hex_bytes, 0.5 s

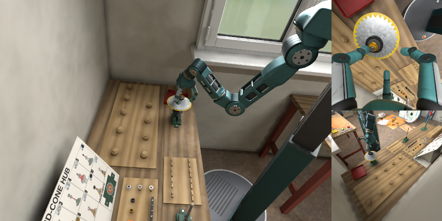R 168 703 913, 0 100 0, 38 0 -92, 80, tips 0 -54 153, 39 23 152, -40 23 152. Base. Camera 914, 7 66 75, 99 -11 0

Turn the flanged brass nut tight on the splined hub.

8277BB8068008008007F18008627F5800800800800800800800800800
